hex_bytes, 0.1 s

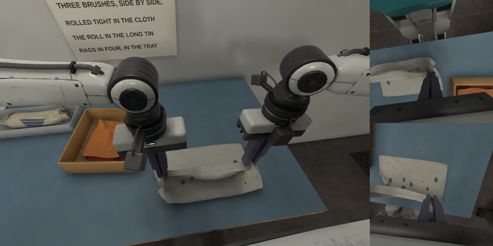R 173 402 209, -5 100 -7, 99 6 13, 10. L -58 401 178, 4 100 -5, -99 3 -14, 2. Base. Head -10 50. Camera 519, 0 76 64, 100 0 0

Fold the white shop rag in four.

7AA80079E7ED7E980EF0A8527F97957E482180AF8A800800800800800
